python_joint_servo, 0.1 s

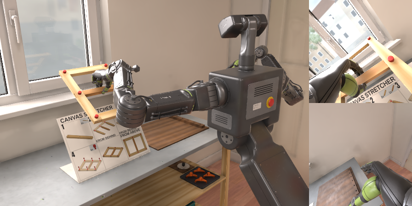R joints 10 61 32 124 78 -89 81, 419 -353 354, 35 71 -61, 80 -57 -21, 96, tips 15 -12 123, 21 106 124, 4 106 125, -13 107 122, -28 104 102. L joints 75 92 -56 119 57 -52 44, 495 428 374, 50 6 -86, -86 -10 -50, 22, tips 15 -28 124, 23 -64 125, 7 -65 125, -11 -42 56, -22 -42 51. Torso joints 360. Base. Camera -727 995 712, 78 -55 -30, -58 -81 -2
right.servo_j([0.180, 1.061, 0.562, 2.166, 1.358, -1.548, 1.411])
right.gripper.move(0.096)
right.move_thumb(0.015, -0.012, 0.123)
right.move_index(0.021, 0.106, 0.124)
right.move_middle(0.004, 0.106, 0.125)
right.move_ring(-0.013, 0.107, 0.122)
right.move_little(-0.028, 0.104, 0.102)
left.servo_j([1.305, 1.602, -0.981, 2.072, 0.997, -0.904, 0.776])
left.gripper.move(0.022)
left.move_thumb(0.015, -0.028, 0.124)
left.move_index(0.023, -0.064, 0.125)
left.move_middle(0.007, -0.065, 0.125)
left.move_ring(-0.011, -0.042, 0.056)
left.move_little(-0.022, -0.042, 0.051)
torso.move(0.360)
base.move(0.000, 0.000, 0.000)

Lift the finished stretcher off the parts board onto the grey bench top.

left.servo_j([1.278, 1.700, -0.994, 2.006, 1.101, -0.768, 0.654])
left.gripper.move(0.007)
left.move_thumb(0.018, -0.059, 0.111)
left.move_index(0.021, -0.047, 0.119)
left.move_middle(0.006, -0.049, 0.118)
left.move_ring(-0.011, -0.043, 0.056)
